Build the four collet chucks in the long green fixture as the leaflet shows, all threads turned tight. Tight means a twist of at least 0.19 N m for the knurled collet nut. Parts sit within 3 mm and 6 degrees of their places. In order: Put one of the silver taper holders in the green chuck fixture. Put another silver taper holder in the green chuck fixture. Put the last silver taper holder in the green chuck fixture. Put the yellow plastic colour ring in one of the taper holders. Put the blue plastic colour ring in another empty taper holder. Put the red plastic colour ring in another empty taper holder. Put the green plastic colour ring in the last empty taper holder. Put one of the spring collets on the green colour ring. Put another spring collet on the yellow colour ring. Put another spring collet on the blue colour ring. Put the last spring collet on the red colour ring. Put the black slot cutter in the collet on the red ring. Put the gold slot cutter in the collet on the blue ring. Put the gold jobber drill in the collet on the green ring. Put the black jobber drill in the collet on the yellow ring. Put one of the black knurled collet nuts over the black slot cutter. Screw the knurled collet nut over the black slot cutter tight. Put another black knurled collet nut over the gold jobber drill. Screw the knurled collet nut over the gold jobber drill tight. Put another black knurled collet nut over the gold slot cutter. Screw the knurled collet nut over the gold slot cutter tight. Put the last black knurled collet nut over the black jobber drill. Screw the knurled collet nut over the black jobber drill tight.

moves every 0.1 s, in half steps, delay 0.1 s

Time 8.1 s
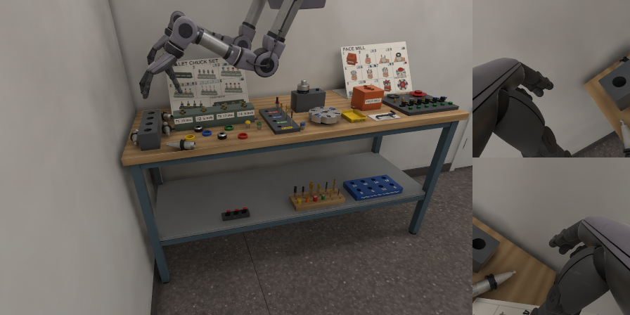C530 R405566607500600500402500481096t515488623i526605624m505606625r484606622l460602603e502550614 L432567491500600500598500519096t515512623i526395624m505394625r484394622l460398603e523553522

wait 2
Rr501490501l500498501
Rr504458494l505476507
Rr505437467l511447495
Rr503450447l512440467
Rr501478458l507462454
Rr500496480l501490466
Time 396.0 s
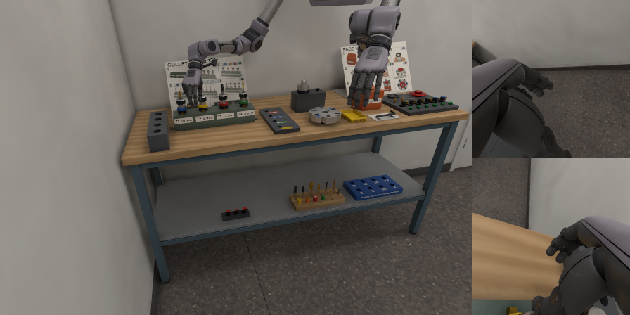C530 R451597555500600500476500403059t514514624i524588625m505588626r489540566l473538559e517546631 L589567454500600500556500583096t515512623i526395624m505394625r484394622l460398603e633552540

R471502532t496486500
R477502542t497483500
R499504545t499483499
R527504533t502486499
R542502517t504494499
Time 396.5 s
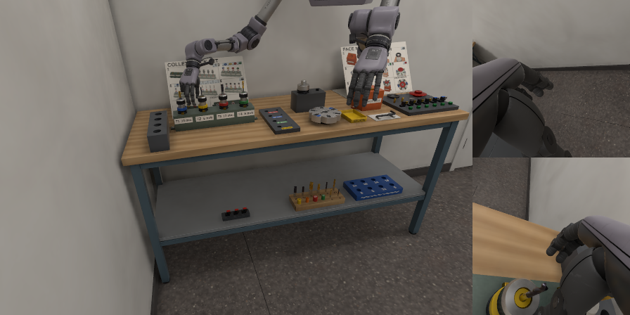C530 R448598564500600501476501403074t509499624i524588625m505588626r489540566l473538559e514544636 L589567455500600500557500582096t515512623i526395624m505394625r484394622l460398603e633552540

R542500493t504499500
R537500478t504504500
R521500465t504506501
R499500462t503508501
R475498471t501508501
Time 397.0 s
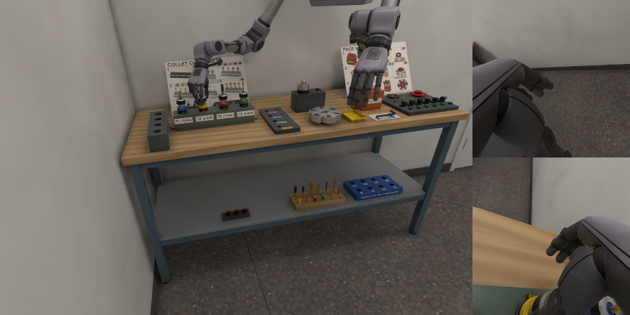C530 R457598560500600501476501403077t516496624i524588625m505588626r489540566l473538559e520547639 L589567455500600500556500583096t515512623i526395624m505394625r484394622l460398603e633552540

R456498484t498511501
R448498504t495511500
R447496523t491509500
R459496540t485506500
R484500550t484494501
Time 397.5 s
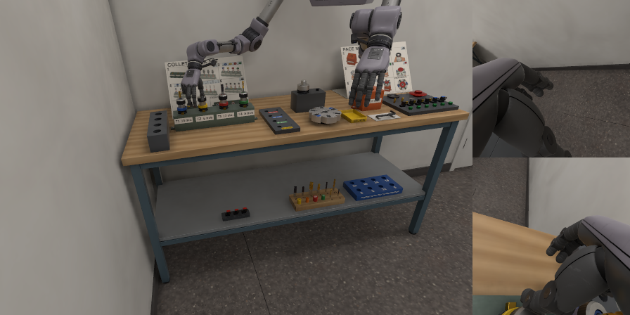C530 R448597558501600500474500403055t525518624i524588625m505588626r489540566l473538559e516545632 L590567454500600500556500583096t515512623i526395624m505394625r484394622l460398603e633552540

R521508541t486486500
R545508524t491480501
R552508503t498478500
R550506480t504484500
R530504464t508494501
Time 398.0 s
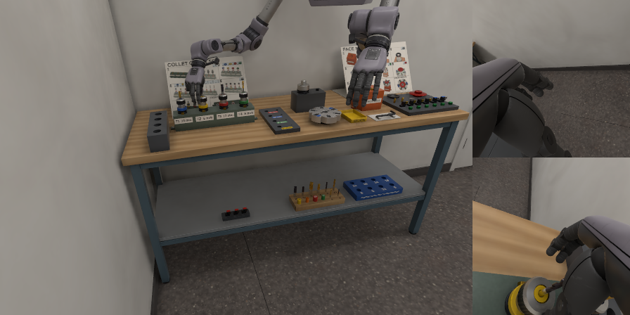C530 R454598564500600501476501403074t501499622i524588625m505588626r489540566l473538559e517546641 L589567455500600500557500582096t515512623i526395624m505394625r484394622l460398603e633552540

R504500458t509501501
R476498464t512507502
R460496472t512514502
R454496485t508521502
R454496497t501526502
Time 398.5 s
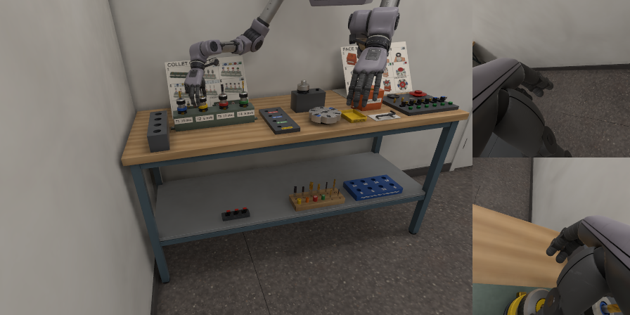C530 R452598560501600503476503403089t521484622i524588625m505588626r489540566l473538559e518546634 L589568456500600500557500582096t515512623i526395624m505394625r484394622l460398603e633552540

R469496507t498529501
R485494518t491528501
R510494535t487526500
R533492545t486521499
R533494533t491514499
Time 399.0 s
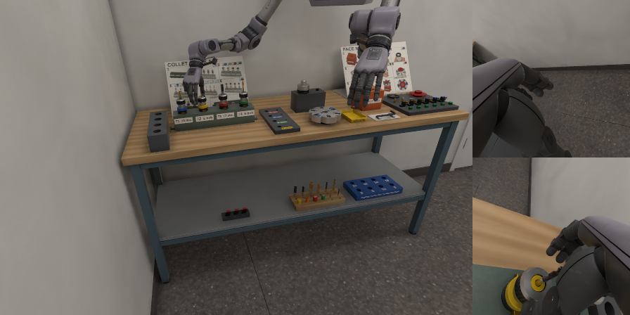C530 R453597569500600501476501403061t519512623i524588625m505588626r489540566l473538559e516544647 L589567454500600500556500583096t515512623i526395624m505394625r484394622l460398603e633552540

R515500514t493503500
Rt497492502
Rt500489502
Rt502491501
hold
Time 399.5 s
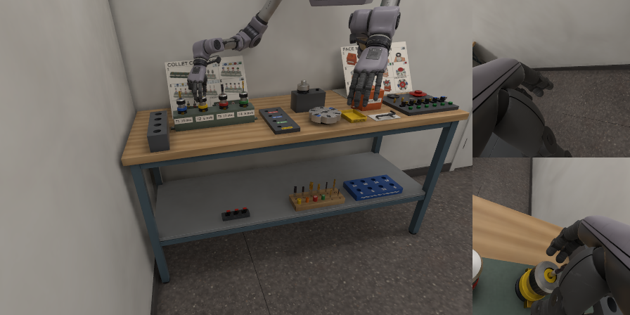C530 R455597571500600501476501403065t514508625i524588625m505588626r489540566l473538559e517543650 L589567454500600500556500583096t515512623i526395624m505394625r484394622l460398603e633552540

Rt501505500i500497500m500497500
Rt500509500i499494500m500493500
Rt500512500i499491500m500490500
Rt500511500i499490500m500489500
Rt500510500i499489500m500489500
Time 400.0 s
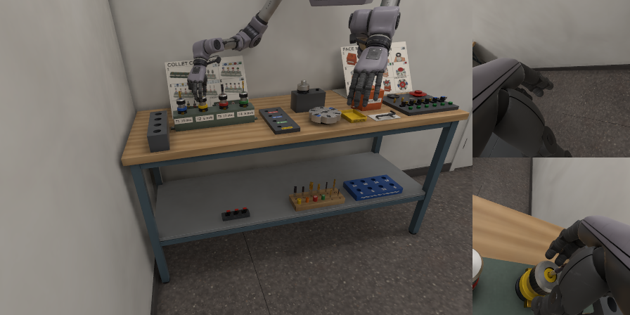C530 R455597571500600501476501403050t515516625i524581625m505580626r489540566l473538559e517543650 L589567454500600500556500583096t515512623i526395624m505394625r484394622l460398603e633552540

Rt500509500i499489500m500489500
Ri500495500m500498499
Rt501504498i500498499m500497498r500500499
R501502502500502500500t501512496i500495498m500494497r500500497l500500498
Rt502518495i499491498m500490497
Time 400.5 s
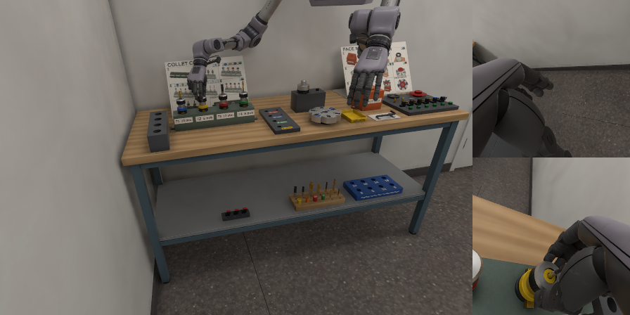C530 R454597571500600501476501403037t515522624i523575626m505574626r489540565l473538559e517543650 L589567454500600500556500583096t515512623i526395624m505394625r484394622l460398603e633552540

R500498500500512500500t501517496r500500497l500500497
R500498500500538500500t502518496i499489498m500488497r500500497
R502500499500558500500l500500498
R502498499501566502500m500489497r500500497l500500498
R500498500501568502500i499490498l500500498
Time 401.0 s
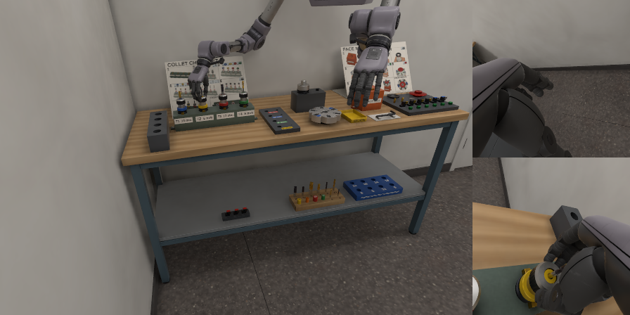C530 R455597571501600500441501419035t514523624i523573625m505573625r489540560l473538555e524548649 L589567454500600500556500583096t515512623i526395624m505394625r484394622l460398603e633552540

R500500500501566502500r500501497l500501498
R500500500500566500500
R500498500500568500500t505518496r500501498l500501498
R498498501503568501500
R499500498503568501500t508518496r500501499l500501498
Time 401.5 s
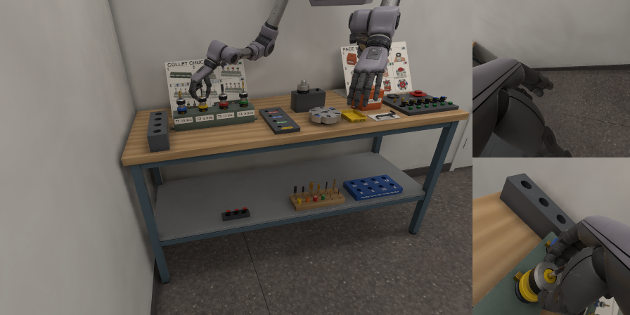C530 R454597571500600500405500470034t511523624i523573625m505572625r488541557l473539552e535555637 L589567454500600500556500583096t515512623i526395624m505394625r484394622l460398603e633552540

R501498497501558502500
R502498495500540500500t510519495m500493497r500502499l500501499
R502500495502528499500
R502500493500524500500t510518496i499489498m500496499
R501500491500522500500
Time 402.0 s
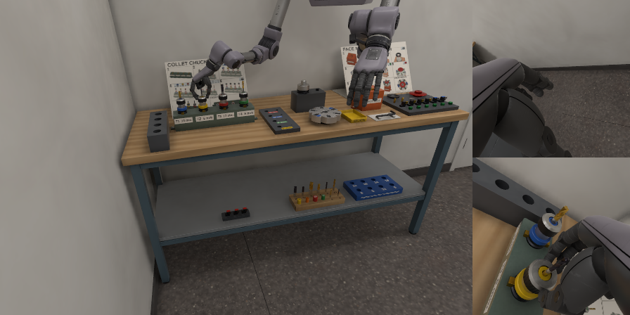C530 R455597572500600501400500507030t510525623i523573625m505567624r488543556l472540551e538556627 L589567455500600500557500582096t515512623i526395624m505394625r484394622l460398603e633552540

R499498492499522498500
R501500496500500500500t512516496i499488498
hold
hold
Rt510516496m499500500
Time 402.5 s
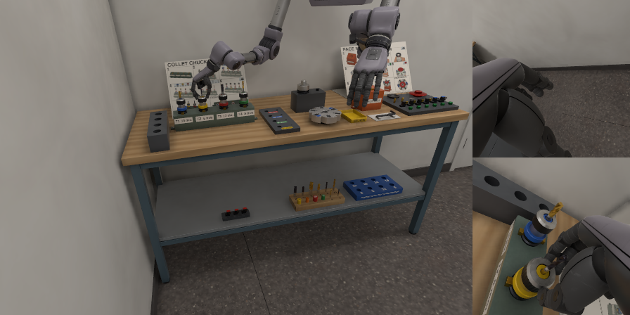C530 R455597572499600502401499511029t512526623i523573625m505566624r488543556l472540551e538556626 L589567455500600500557500583096t515512623i526395624m505394625r484394622l460398603e633552540

hold
R499500496500500500500
hold
Rt510515496m500497499
R500500494
hold
R499500492t505507499i499494499m500499500
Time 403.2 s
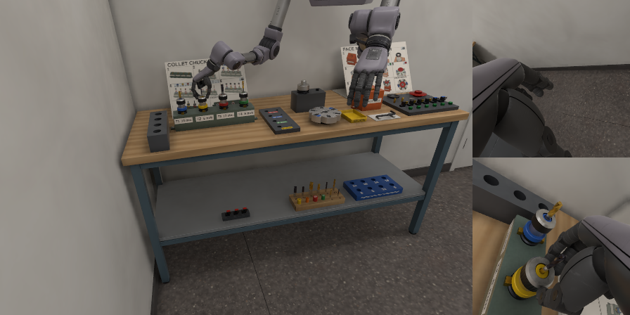C530 R455597573499600502401499512027t514526624i523573626m505564623r488543556l472540551e538556626 L589567455500600500556500583096t515512623i526395624m505394625r484394622l460398603e633552540

R499500490497498499500t499500500i500499500m500501500
R498500488t500499500i500501500m500502500
Rm500503500
Rt502500500i500501500
Rt501500500i500501500m500502501
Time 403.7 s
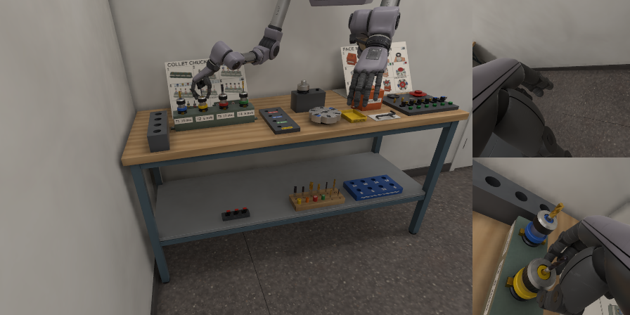C530 R455597572499600502401499511033t513523624i523575626m505566623r488543556l472540551e538556626 L589567455500600500556500583096t515512623i526395624m505394625r484394622l460398603e633552540

R498490494t501496500i500505500m500506501
R499476496t502490500i501509499m500513501r500498504l500499504
R499462498t503485500i501510500m500518501r500497506l501497505
R500452500t501489500m500513501r500498507l501498506
R500444500t500495500i500502500m500505500r500499506l500499505
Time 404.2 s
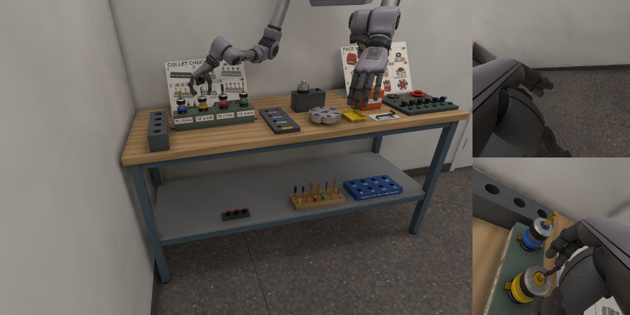C530 R455591571499600501401499511058t515511624i524585625m505583625r488541560l473538555e537556626 L589567454500600500556500583096t515512623i526395624m505394625r484394622l460398603e633552540

R500444500i500499500
R500458500i500498500m500499500r500499503l500500502
R500480500
Rr500500501
hold
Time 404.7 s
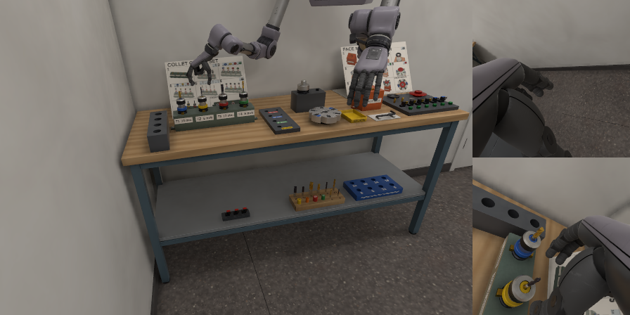C530 R455581571500600501401499511061t515509624i524585626m505584625r489540566l473537559e534555626 L589567454500600500556500583096t515512623i526395624m505394625r484394622l460398603e633552540

hold
R510474503
R524450506
R538448510
R551458512
R567470514
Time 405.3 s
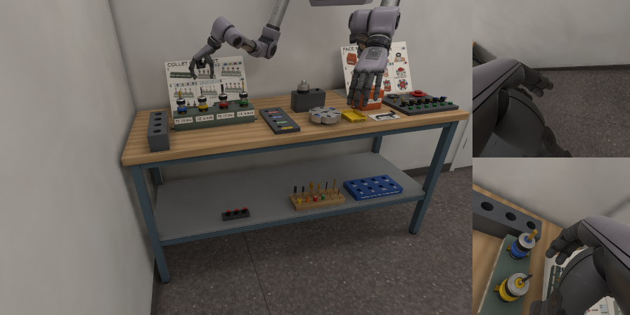C530 R459572573499600501401499511060t515509624i524584626m505584625r489540566l473537559e535555626 L589567454500600500557500583096t515512623i526395624m505394625r484394622l460398603e633552540

R578476517
R583480519
R578482517
R546490511
hold
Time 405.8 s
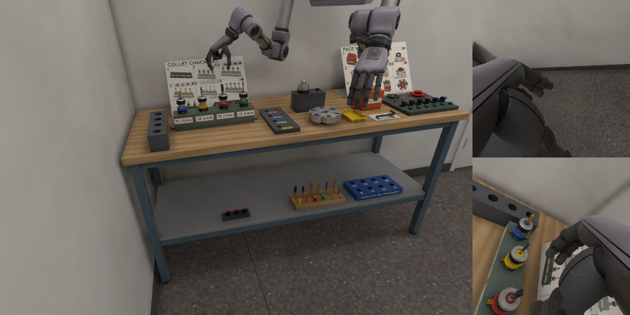C530 R480565577499600501401499511060t515509624i524584626m505584625r489540566l473537559e551559625 L589567454500600500556500583096t515512623i526395624m505394625r484394622l460398603e633552540

R500500500
hold
hold
hold
hold
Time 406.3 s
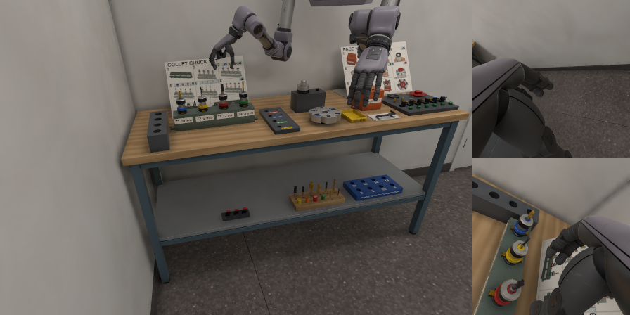C530 R482565577500600501401500511060t515509624i524584626m505584625r489540566l473537559e553560625 L589567454500600500556500583096t515512623i526395624m505394625r484394622l460398603e633552540

hold
hold
hold
hold
hold
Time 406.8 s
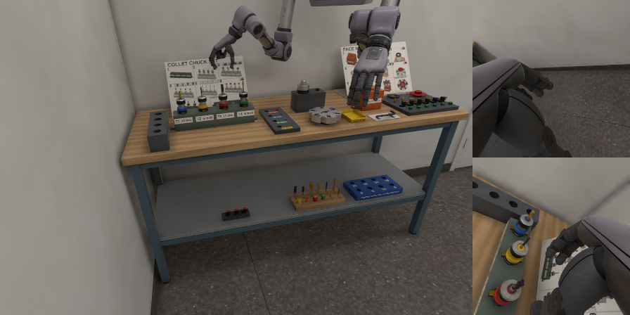C530 R481565577500600501401500511060t515509624i524584626m505584625r489540566l473537559e553560625 L589567454500600500556500583096t515512623i526395624m505394625r484394622l460398603e633552540

hold
hold
hold
hold
hold
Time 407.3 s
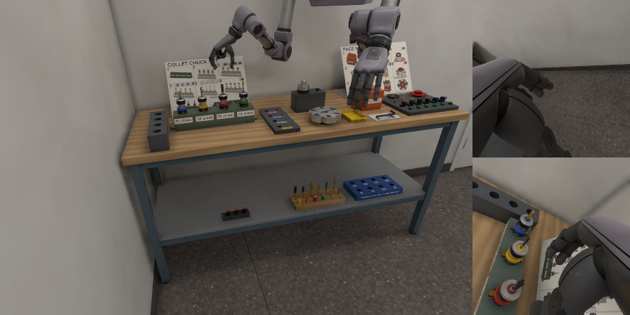C530 R481565577500600501401500511060t515509624i524584626m505584625r489540566l473537559e553560625 L589567454500600500556500583096t515512623i526395624m505394625r484394622l460398603e633552540

done
